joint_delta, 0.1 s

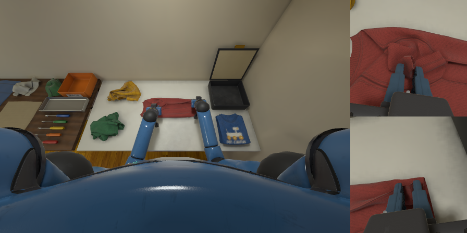R joints -10 2 101 -8 -59 11, 598 -155 35, 71 0 -71, 0 -100 0, 17. L joints -15 -7 111 -12 -60 17, 538 136 38, 71 0 -71, 0 -100 0, 17. Torso joints 637. Base. Head 0 63. Camera 94 0 762, 45 0 -89, 0 -100 0

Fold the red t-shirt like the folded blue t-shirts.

R499482520499498501501 L493474524495501508503 B500500500
